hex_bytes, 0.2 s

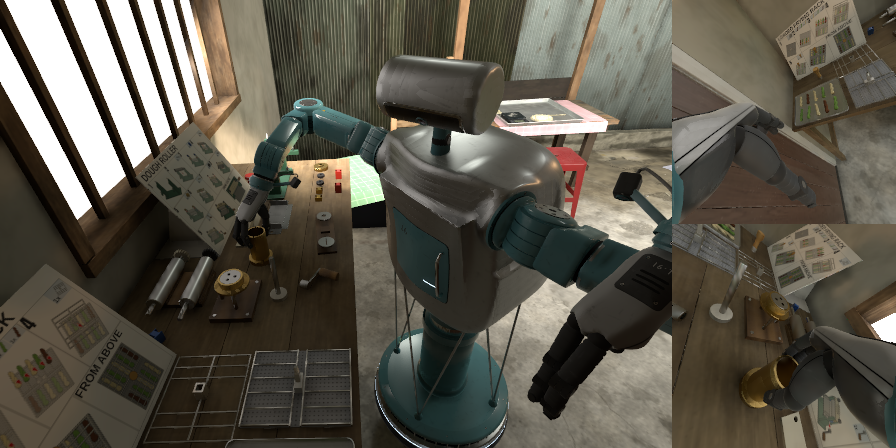R -250 568 787, 0 100 1, -64 0 -77, 43, tips 15 16 124, 21 74 125, 4 73 125. L 228 336 216, 0 100 0, 88 0 47, 96, tips 15 12 123, 21 -106 124, 4 -106 125. Base. Camera 642, -3 56 83, 100 6 0

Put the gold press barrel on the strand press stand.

8067FD775800800800B6B7FF82D7E68007F17F8800800800800800800800800800000800800800800800800800800800800800800
